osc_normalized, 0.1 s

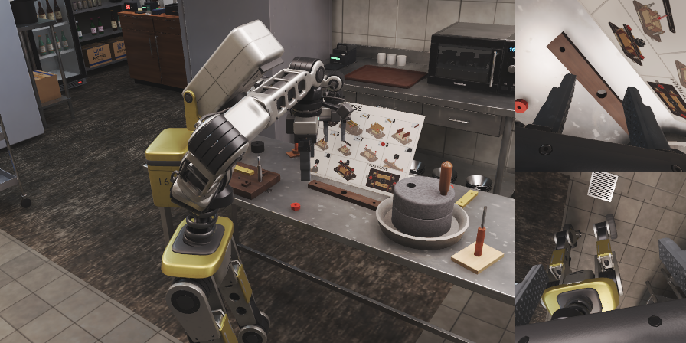R 303 -158 1262, 0 0 -100, 0 -100 0, 110. L 341 511 1040, 0 0 -100, 99 13 0, 48. Base. Camera 391 -1180 1760, -18 88 -45, 98 17 -6

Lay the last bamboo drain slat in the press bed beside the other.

[0.000, 0.000, 0.000, 0.000, 0.000, 0.000, -1.00, 0.000, 0.000, 0.000, 0.000, 0.000, 0.000, 0.13, 0.187, -0.006, -0.082]
